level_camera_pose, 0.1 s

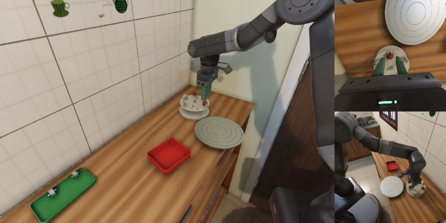R 164 411 722, 0 100 0, -61 0 -79, 31. Base. Camera 520, -2 57 82, 100 3 0
R541603431500600500439500421031 B500500500

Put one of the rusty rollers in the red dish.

R541606431
